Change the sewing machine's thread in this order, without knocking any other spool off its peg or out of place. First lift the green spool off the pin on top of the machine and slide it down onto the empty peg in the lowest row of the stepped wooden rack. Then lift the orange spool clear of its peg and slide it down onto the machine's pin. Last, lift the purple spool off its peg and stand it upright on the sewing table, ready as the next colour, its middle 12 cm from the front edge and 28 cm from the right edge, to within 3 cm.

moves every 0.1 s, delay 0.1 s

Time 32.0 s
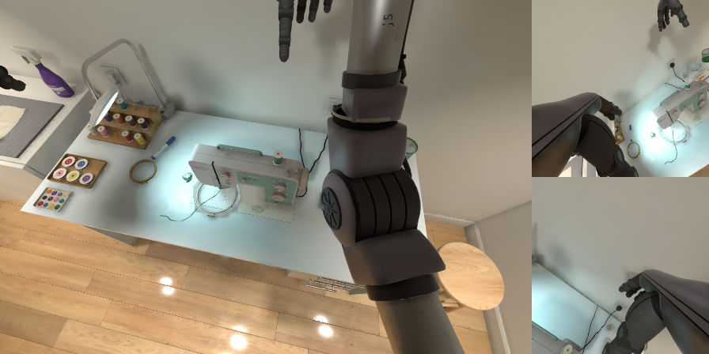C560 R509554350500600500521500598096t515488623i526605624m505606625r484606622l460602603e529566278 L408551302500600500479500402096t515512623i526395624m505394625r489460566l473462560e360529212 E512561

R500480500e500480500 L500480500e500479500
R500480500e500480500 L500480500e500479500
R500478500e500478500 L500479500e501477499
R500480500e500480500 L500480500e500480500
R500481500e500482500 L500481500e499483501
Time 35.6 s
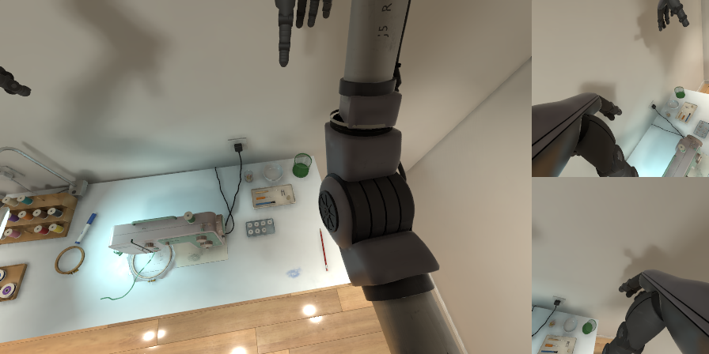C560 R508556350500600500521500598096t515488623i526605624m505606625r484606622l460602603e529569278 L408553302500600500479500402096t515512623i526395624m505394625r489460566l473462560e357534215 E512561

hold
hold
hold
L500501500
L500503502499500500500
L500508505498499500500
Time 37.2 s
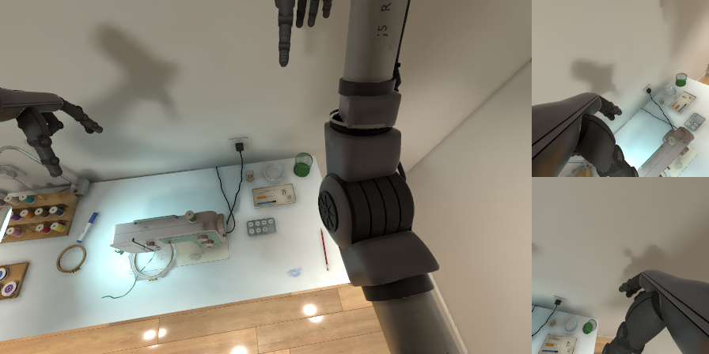C560 R508556350500600500521500598096t515488623i526605624m505606625r484606622l460602603e528568278 L409593316510597477499477403096t515512623i526395624m505394625r489460566l473462560e354568242 E512561

L507567505495488497500e510563510
L511562506500491497500
L515553508506494496500
L517547509510495495500
L517543506511495496500
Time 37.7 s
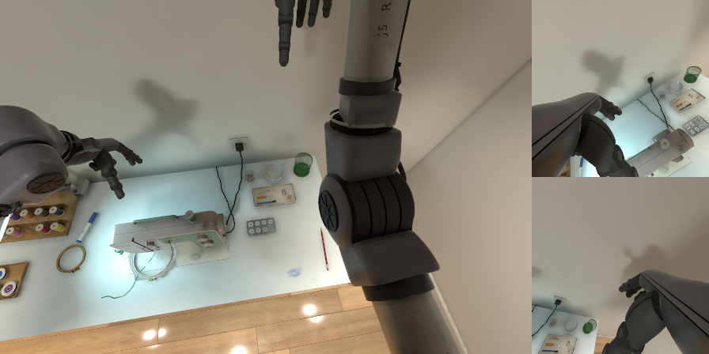C560 R508555350500600500521500598096t515488623i526605624m505606625r484606622l460602603e528568278 L416628321523595480514476404096t515512623i526395624m505394625r489460566l473462560e361602243 E512561

L516541502510493496500
L514538497509492496500
L511535493509491497500
L508530490508490498500
L506526488506490499500
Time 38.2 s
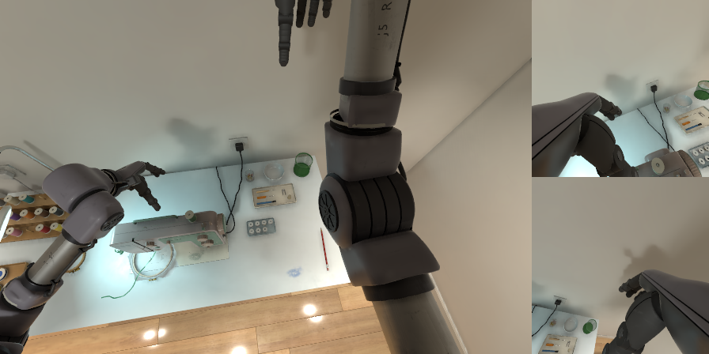C560 R509555350500600500521500598096t515488623i526605624m505606625r484606622l460602603e529568278 L423646320531595498526490404096t515512623i526395624m505394625r489460566l473462560e378631229 E512561

L504524486505490500500
L503521485505490500500
L501517485504491500500
L500514486502492501500
L500511488502493501500
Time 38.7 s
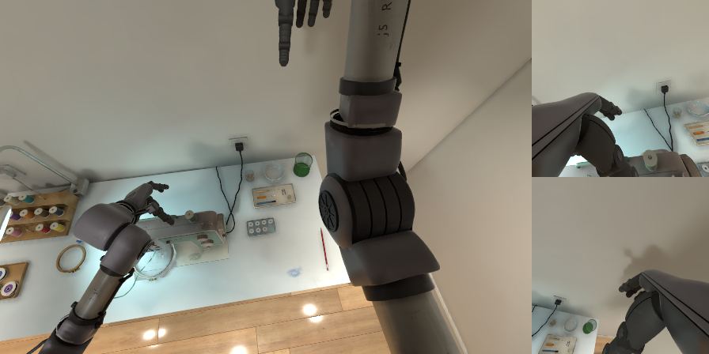C560 R509555350500600500521500598096t515488623i526605624m505606625r484606622l460602603e529568278 L424657313530595512543498410096t515512623i526395624m505394625r489460566l473462560e394644213 E512561

L500508490501494501500
L498506492501496501500
L499503496501498501500
hold
hold
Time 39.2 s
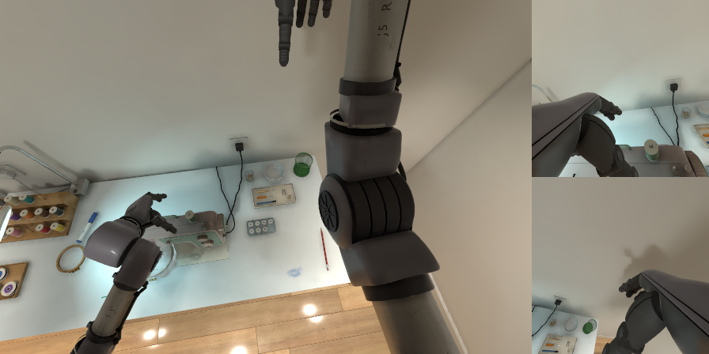C560 R509555350500600500521500598096t515488623i526605624m505606625r484606622l460602603e528568278 L424661309528595516550500413096t515512623i526395624m505394625r489460566l473462560e401647207 E512561

L500500500
hold
hold
hold
L506502503t500498501i500502501m500502500
L512505506t500495501i499505501m500506500
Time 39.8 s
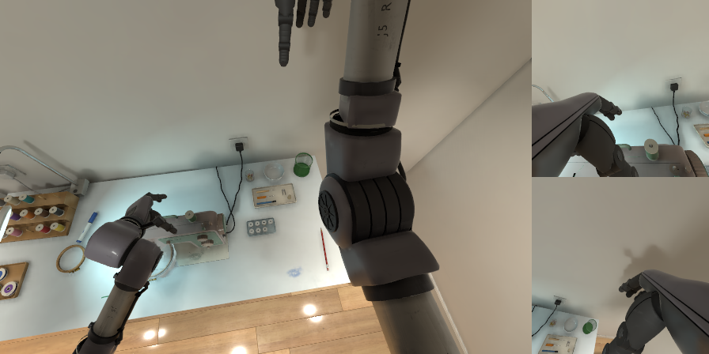C560 R508555350500600500521500598096t515488623i526605624m505606625r484606622l460602603e529568278 L424661309527595516550500413096t515512623i526395624m505394625r489460566l473462560e404648207 E512561

L516508508t500491501i499509501m500509500
L515509508t500490501i499510500m500511500
L515512508t500489500i499510500m500511500
L514515507t500490500i499510500m500511500
L509517504t500489500i499510500m500510500
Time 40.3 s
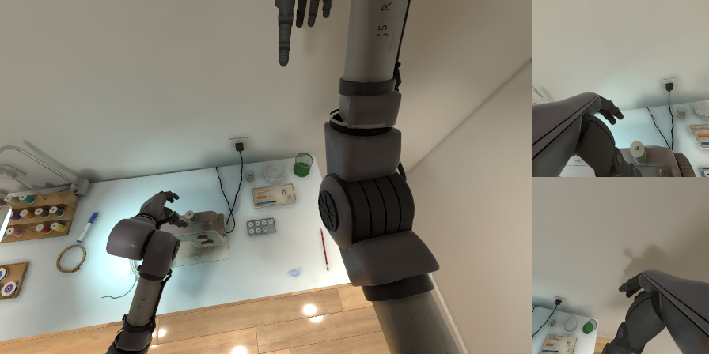C560 R509555350500600500521500598096t515488623i526605624m505606625r484606622l460602603e528568278 L433667314528595516550500413071t515496624i524411626m505410625r489460566l473462560e424654209 E512561

L505517502t500489500i499510500m500511500
L502515501t500489500i499510500m500511500
L500512500t499500500i500501500m500501500
L500510500t500491499i500505499m500504499r500500499l500500499
L500508500t500501500i500502500m500502500r500499500l500501500
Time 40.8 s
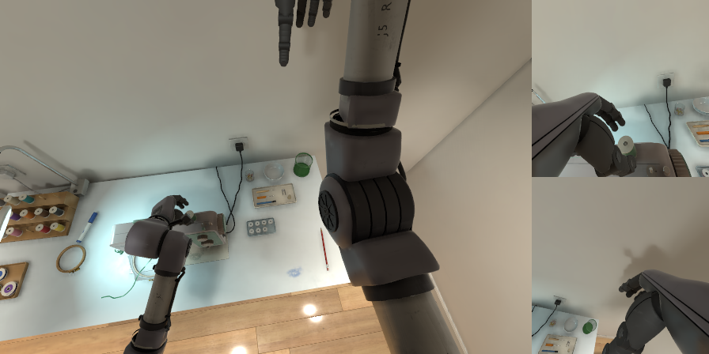C560 R508555350500600500521500598096t515488623i526605624m505606625r484606622l460602603e528568278 L434674314528595516550500413051t515486625i523421626m505421625r489460566l473462560e427654207 E512561

L500508500t500497500i500505500m500505500r500500501l500500501
L499508500t500496500i500502500m500502500r500500501l500500501
L500508500t501481497i499508499m500507498r500500498l500499498
L500507500t500499500i500501500m500501500r500500499l500500499
L500504500t500504500i500499500
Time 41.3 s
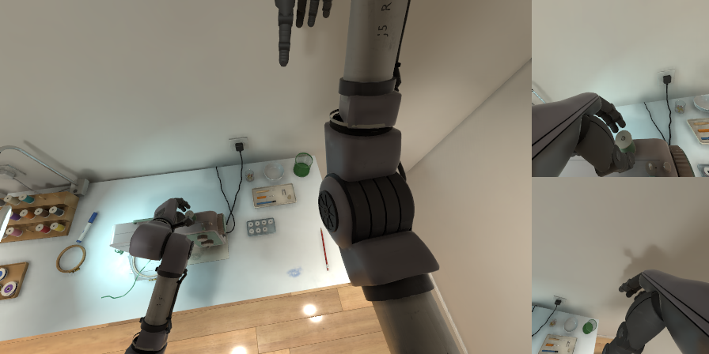C560 R509555350500600500521500598096t515488623i526605624m505606625r484606622l460602603e528568278 L434679314528595516550500413029t515472623i523429625m505428624r489460565l473462558e427654206 E512561

Lr500500501l500500501
hold
hold
Lt500496500i500503500m500503500
Lt500495500i500504500m500505500
Li500504500
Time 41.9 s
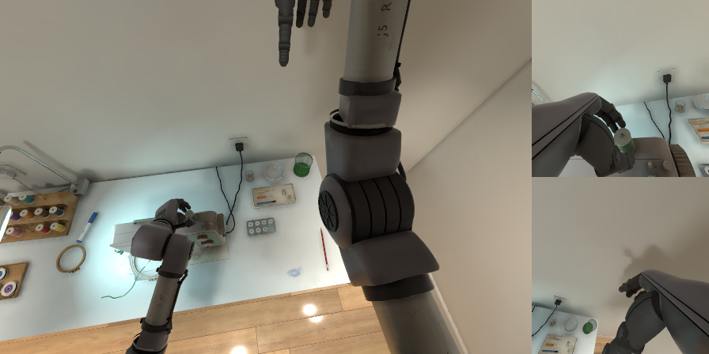C560 R509555350500600500521500598096t515488623i526605624m505606625r484606622l460602603e528568278 L434679314528595516550500413037t515479624i523427625m505428625r489460566l473462559e427654206 E512561

Lt500496500i500504500m500505500
Li500504500m500505500
Lt500497500i500504500
Lt500497500i500504500m500505500
Lt500497500i500504500m500505500
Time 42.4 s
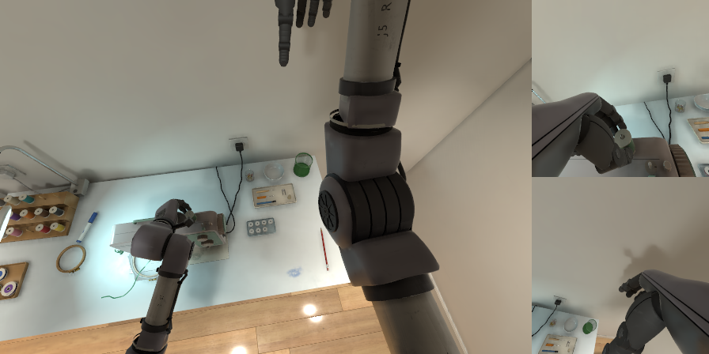C560 R509555350500600500521500598096t515488623i526605624m505606625r484606622l460602603e528568278 L434679314528595516550500413024t515474624i522434625m505436625r489460566l473462559e427654206 E512561

Lt500501500i500499500m500501500
Lt500495499i500502499m500501499r500500499
Lt501489498i500504499m500504498r500500497l500500497
Lt501490498m500504498
Lt501491498i500506499m500505498r500500497
Lt501491498i499507498m500506498r500500497l500500498
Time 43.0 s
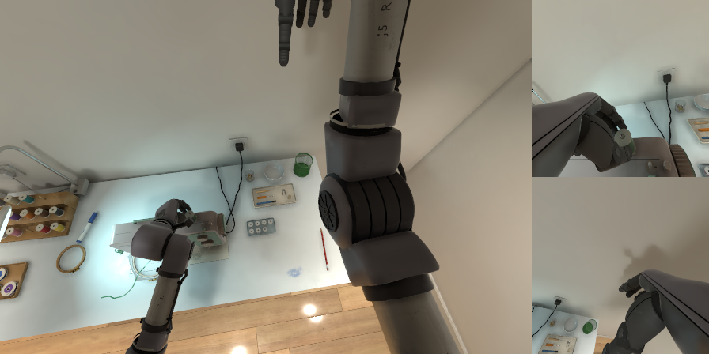C560 R509555350500600500521500598096t515488623i526605624m505606625r484606622l460602603e528568278 L434679314528595516550500413022t515472624i522434625m505436625r489460563l473462557e427654206 E512561

Ll500500498
Lt501490498r500500497l500500498
Ll500500498
L500497500t501488497r500499497l500499498
L500492500l500499498
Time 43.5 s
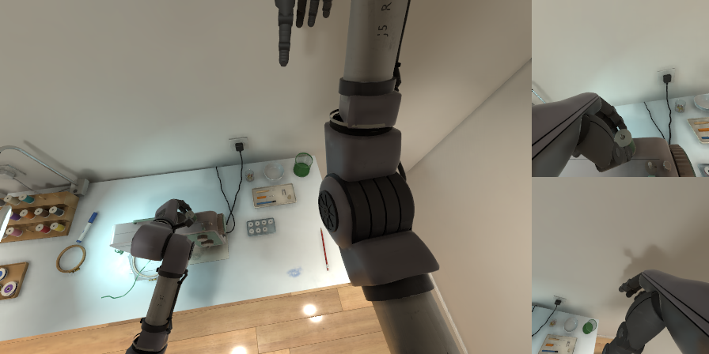C560 R509555350500600500521500598096t515488623i526605624m505606625r484606622l460602603e528568278 L434679314528595516550500413021t515472624i522435625m505437625r489460559l473462554e427654206 E512561

L500486500r500499498l500499498
L500482500r500499498
L500481500i499507498r500499499l500499499
L500480500499500500500t502487496r500499499
L500480500l500499499
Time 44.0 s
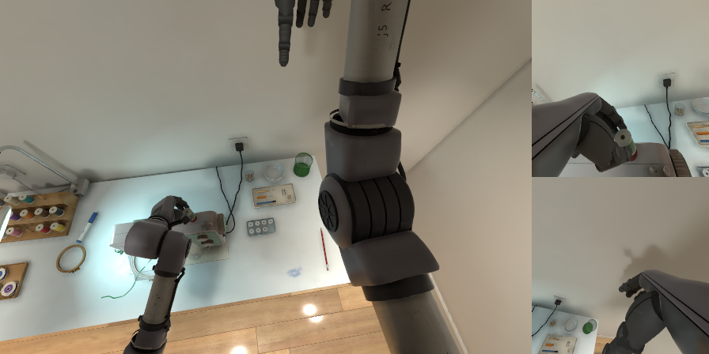C560 R509555350500600500521500598096t515488623i526605624m505606625r484606622l460602603e528568278 L434670314528595516550500413021t515472624i522435625m505437625r488458556l472461551e427654209 E512561

L500480501m500506498
L500482498
L500484494t501487497
L500489486
L500497477
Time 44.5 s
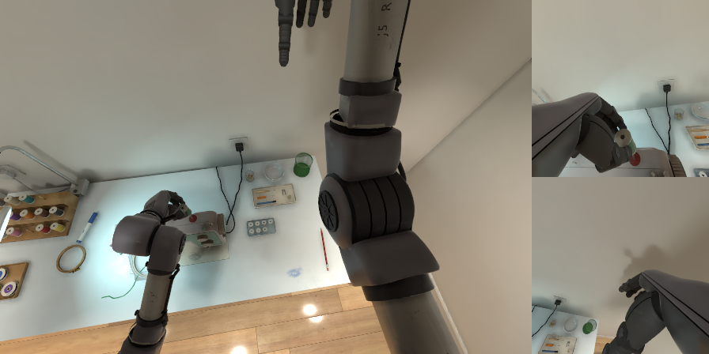C560 R509555350500600500521500598096t515488623i526605624m505606625r484606622l460602603e528568278 L434660312528595516550500413021t515472624i522435625m505437625r488457556l472460551e427654211 E512561

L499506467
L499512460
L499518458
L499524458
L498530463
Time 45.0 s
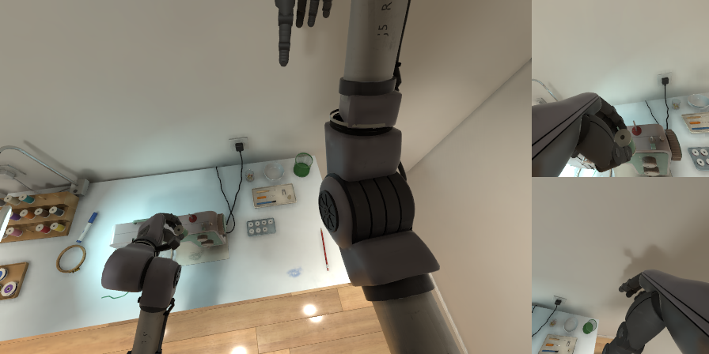C560 R509555350500600500521500598096t515488623i526605624m505606625r484606622l460602603e529568278 L433666293528595516550500413021t515472624i522435625m505437625r488457556l472460551e429648184 E512561

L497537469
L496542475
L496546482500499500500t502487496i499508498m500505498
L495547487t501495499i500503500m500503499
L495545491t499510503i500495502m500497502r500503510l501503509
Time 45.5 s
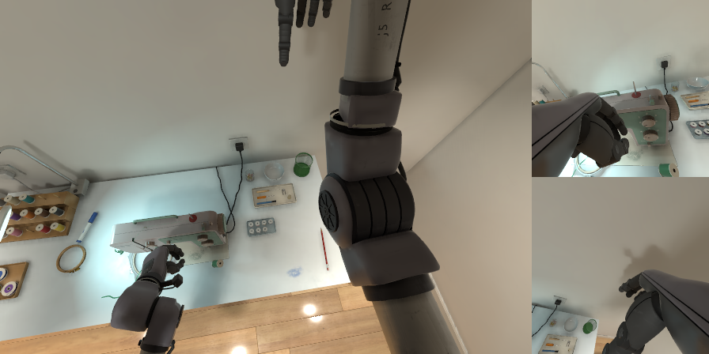C560 R509555350500600500521500598096t515488623i526605624m505606625r484606622l460602603e528568278 L431691278527595515550500414000t516458620i521443623m505444623r488457556l472460551e427639168 E512561

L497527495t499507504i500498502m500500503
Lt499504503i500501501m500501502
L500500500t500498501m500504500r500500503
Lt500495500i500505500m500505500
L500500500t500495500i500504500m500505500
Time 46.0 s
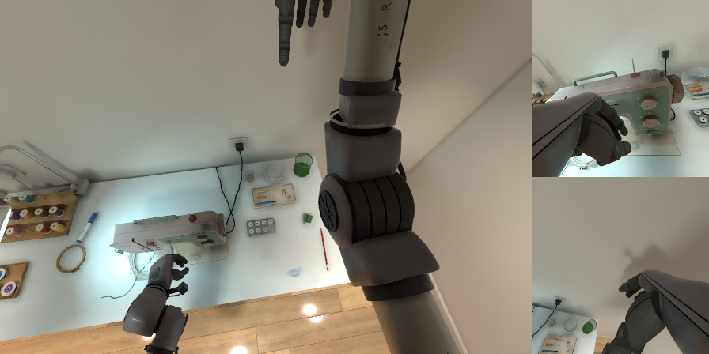C560 R509555350500600500521500598096t515488623i526605624m505606625r484606622l460602603e528568278 L430698277527595516550500414004t515463624i521443625m505446625r489460566l473463560e425639168 E512561

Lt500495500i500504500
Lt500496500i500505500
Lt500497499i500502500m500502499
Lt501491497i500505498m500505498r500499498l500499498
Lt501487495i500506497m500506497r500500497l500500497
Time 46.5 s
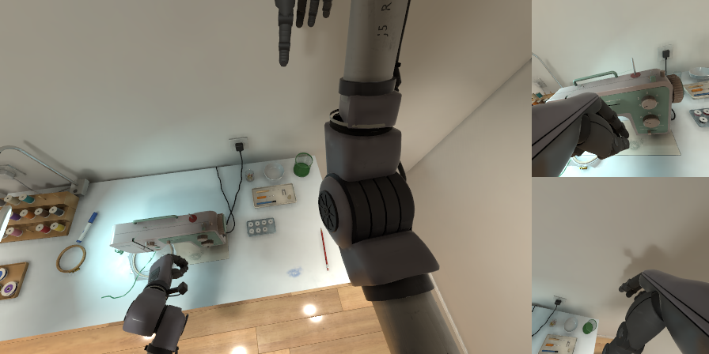C560 R508555350500600500521500598096t515488623i526605624m505606625r484606622l460602603e528568278 L430698277527595516550500414000t515459624i521447625m505450625r489460566l473463559e426639168 E512561

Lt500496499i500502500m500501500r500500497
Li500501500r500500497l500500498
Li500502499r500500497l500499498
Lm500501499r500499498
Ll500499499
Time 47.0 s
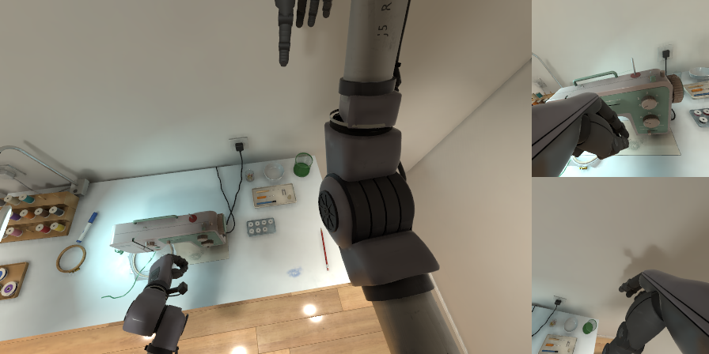C560 R508555350500600500521500598096t515488623i526605624m505606625r484606622l460602603e528568278 L430698277527595516550500414000t515458624i521447625m505450625r489460561l473462555e426639168 E512561

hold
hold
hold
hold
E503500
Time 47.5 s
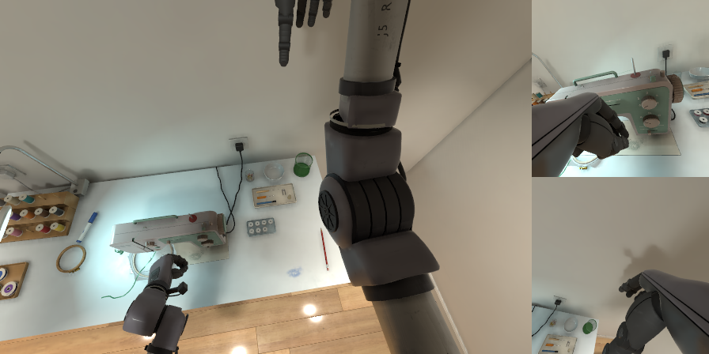C560 R509555350500600500521500598096t515488623i526605624m505606625r484606622l460602603e528568278 L430698277527595516550500414000t515458624i521447625m505450625r488459561l473461555e426639168 E512561

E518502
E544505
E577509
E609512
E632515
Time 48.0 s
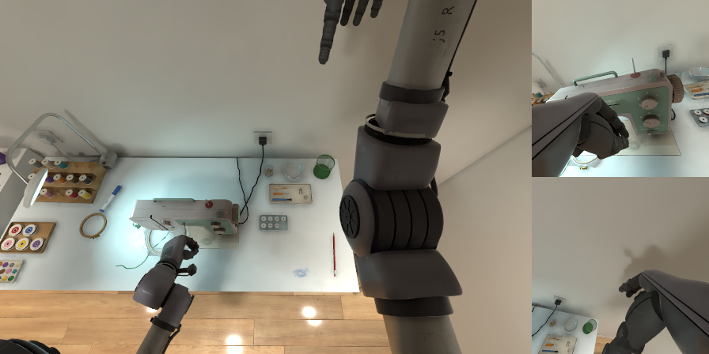C562 R540555343500600500547500588096t515488623i526605624m505606625r484606622l460602603e539568268 L445697294531595508525500403000t515458624i521447625m505450625r488459561l473461555e410638190 E528563

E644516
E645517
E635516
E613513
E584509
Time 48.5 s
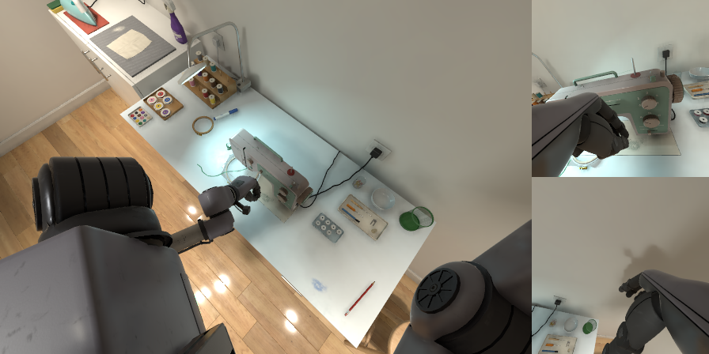C567 R601554287500600500594500533096t515488623i526605624m505606625r484606622l460602603e551567232 L499696315528595485452500412000t515458624i521447625m505450625r488459561l473461555e403637262 E570568

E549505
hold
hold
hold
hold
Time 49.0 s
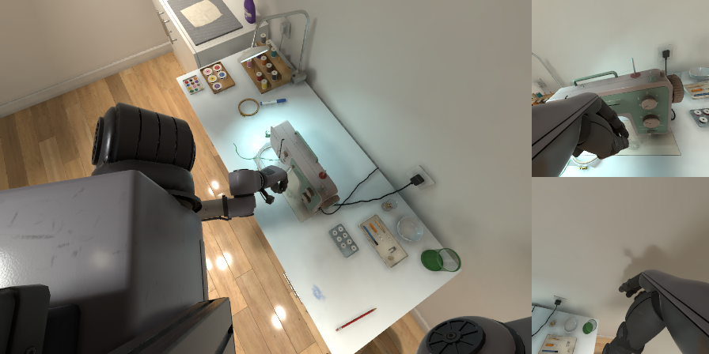C568 R609553268500600500599500516096t515488623i526605624m505606625r484606622l460602603e549566223 L512696314525595480438500421000t515458624i521447625m505450625r488459561l473461555e409637278 E580569

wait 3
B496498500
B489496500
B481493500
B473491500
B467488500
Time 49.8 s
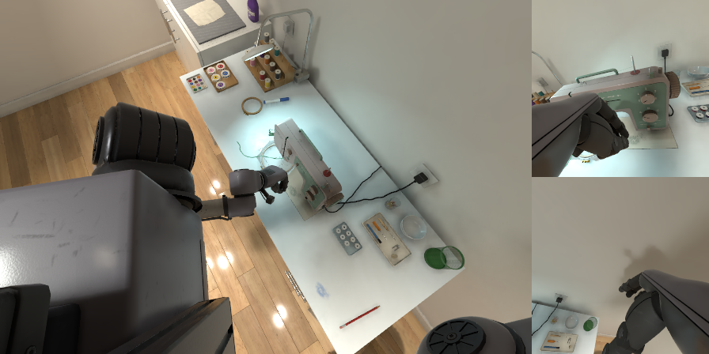C568 R609553268500600500599500516096t515488623i526605624m505606625r484606622l460602603e551566224 L513696314525595480438500421000t515458624i521447625m505450625r488459561l473461555e411637279 E580569

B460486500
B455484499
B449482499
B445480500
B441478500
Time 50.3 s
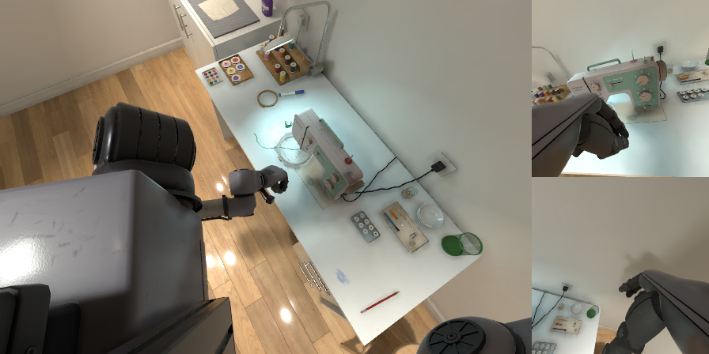C568 R609553268500600500599500516096t515488623i526605624m505606625r484606622l460602603e549566223 L513696314525595480438500421000t515458624i521447625m505450625r488459561l473461555e409637278 E580569

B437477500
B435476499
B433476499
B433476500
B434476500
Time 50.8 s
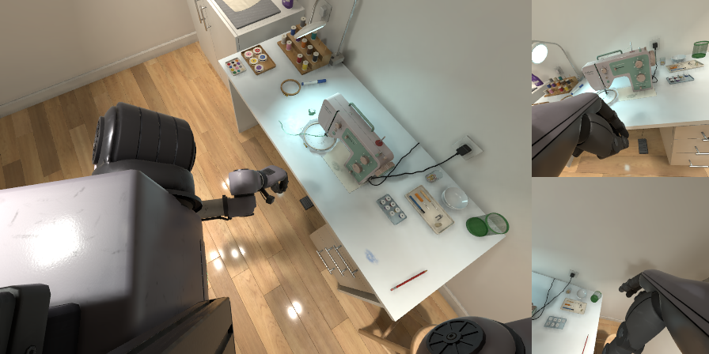C568 R609553268500600500599500516096t515488623i526605624m505606625r484606622l460602603e553567225 L513695315525595480438500421000t515458624i521447625m505450625r488459561l473461555e412637280 E580569

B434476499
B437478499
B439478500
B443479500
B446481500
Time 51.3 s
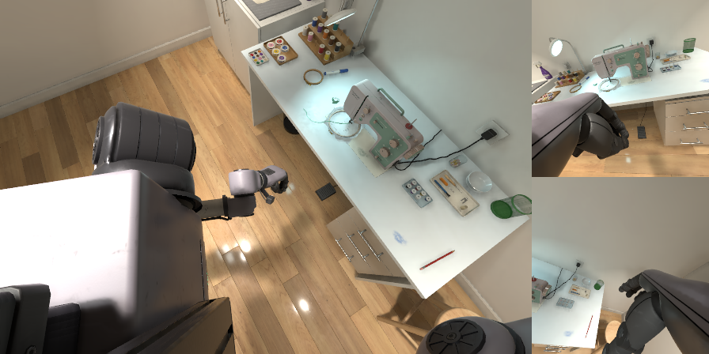C568 R609554268500600500599500516096t515488623i526605624m505606625r484606622l460602603e549566223 L512696314525595480438500421000t515458624i521447625m505450625r488459561l473461555e409637279 E580569

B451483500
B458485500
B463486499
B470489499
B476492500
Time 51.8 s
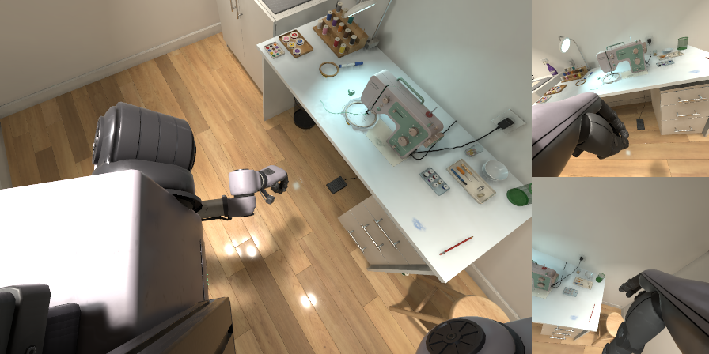C568 R608554268500600500599500516096t515488623i526605624m505606625r484606622l460602603e549566224 L512696314525595480438500421000t515458624i521447625m505450625r488459561l473461555e409637279 E580569

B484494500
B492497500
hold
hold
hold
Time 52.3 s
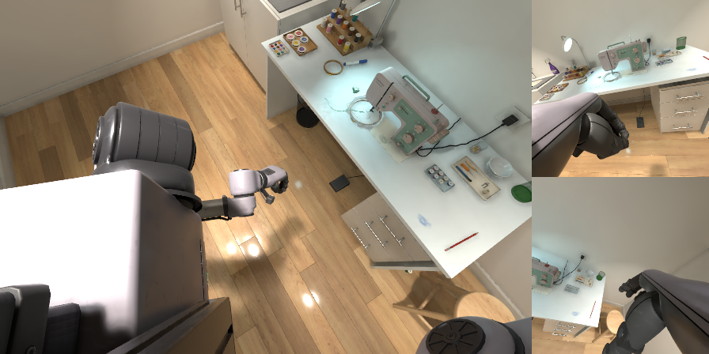C568 R609553268500600500599500516096t515488623i526605624m505606625r484606622l460602603e549567223 L512696314525595480438500421000t515458624i521447625m505450625r488459561l473461555e409637278 E580569

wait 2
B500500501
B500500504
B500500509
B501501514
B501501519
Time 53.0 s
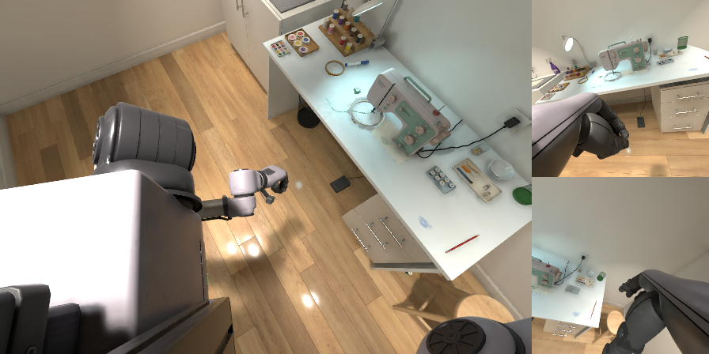C568 R609554268500600500599500516096t515488623i526605624m505606625r484606622l460602603e549566224 L512696314525595480438500421000t515458624i521447625m505450625r488459561l473461555e409637278 E580569

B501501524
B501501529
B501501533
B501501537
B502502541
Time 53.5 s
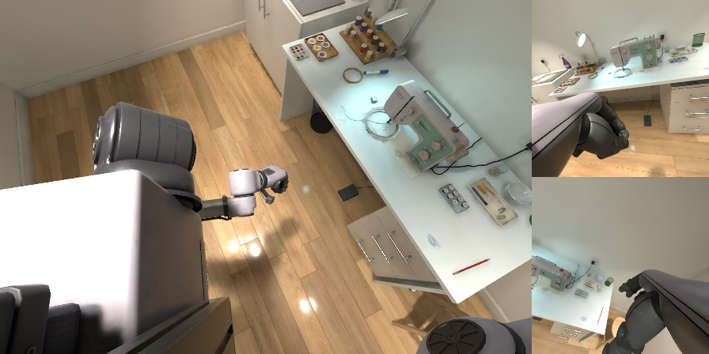C568 R609553268500600500599500516096t515488623i526605624m505606625r484606622l460602603e549566225 L512696314525595480438500421000t515458624i521447625m505450625r488459561l473461555e408637278 E580569

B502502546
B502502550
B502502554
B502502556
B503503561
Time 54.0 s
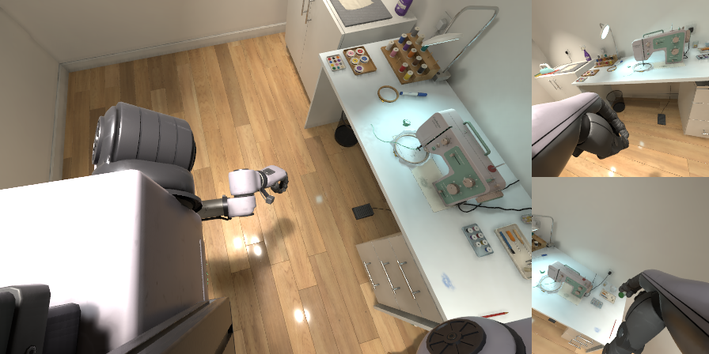C568 R609553268500600500599500516096t515488623i526605624m505606625r484606622l460602603e549566226 L512696314525595480438500421000t515458624i521447625m505450625r488459561l473461555e408637278 E580569

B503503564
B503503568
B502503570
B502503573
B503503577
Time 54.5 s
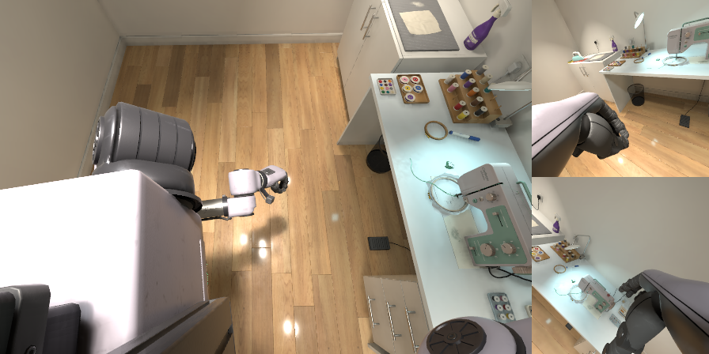C568 R609553268500600500599500516096t515488623i526605624m505606625r484606622l460602603e549566226 L512696314525595480438500421000t515458624i521447625m505450625r488459561l473461555e407637277 E580569

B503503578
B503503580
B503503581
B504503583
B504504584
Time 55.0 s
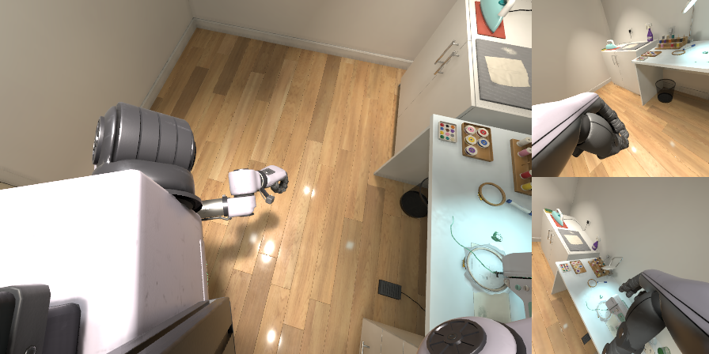C568 R609553268500600500599500516096t515488623i526605624m505606625r484606622l460602603e550566226 L512696314525595480438500421000t515458624i521447625m505450625r488459561l473461555e407637277 E580569

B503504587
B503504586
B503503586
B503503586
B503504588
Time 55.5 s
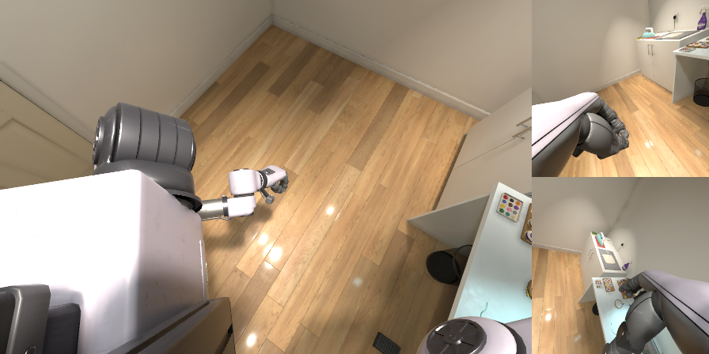C568 R609553268500600500599500516096t515488623i526605624m505606625r484606622l460602603e549566227 L513695314525595480438500421000t515458624i521447625m505450625r488459561l473461555e407637277 E580569

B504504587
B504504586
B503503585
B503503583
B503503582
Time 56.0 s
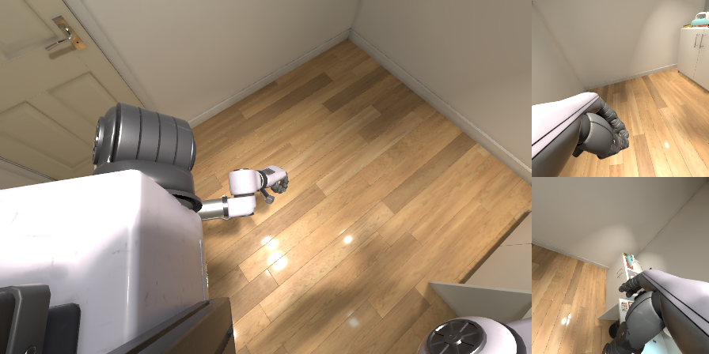C568 R609553268500600500599500516096t515488623i526605624m505606625r484606622l460602603e550566227 L512696314525595480438500421000t515458624i521447625m505450625r488459561l473461555e407637277 E580569

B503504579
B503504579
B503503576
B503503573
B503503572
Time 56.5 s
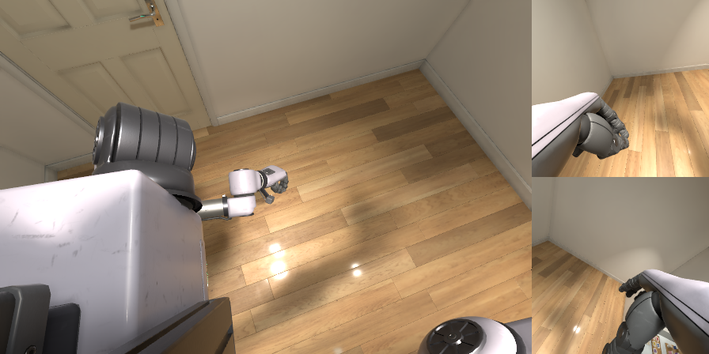C568 R609553268500600500599500516096t515488623i526605624m505606625r484606622l460602603e550566226 L512696314525595480438500421000t515458624i521447625m505450625r488459561l473461555e407637277 E580569

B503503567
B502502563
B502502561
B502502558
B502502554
